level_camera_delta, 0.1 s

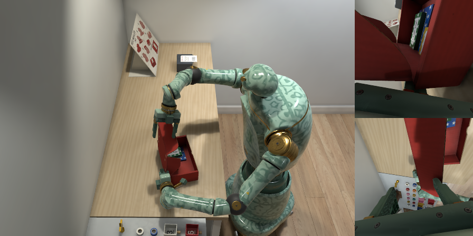R -78 1103 991, -18 90 -39, 94 28 21, 82. L -96 1333 952, -21 30 93, 6 95 -30, 0. Base. Camera 1389, -1 71 71, 100 2 0

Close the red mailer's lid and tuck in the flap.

R518517505500500500501 L500500500 B500500500
